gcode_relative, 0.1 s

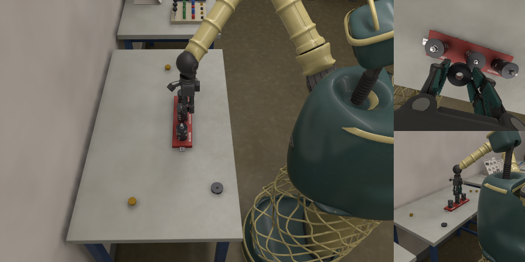R 620 -202 149, 0 -1 -100, 10 -100 1, 49. Base. Camera 509 769 1153, 5 -64 -77, -100 -8 1

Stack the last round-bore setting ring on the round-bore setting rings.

G91 G1 X5.2 Y21.3 Z0.1 A0.0 B0.0 C0.0 S38.8
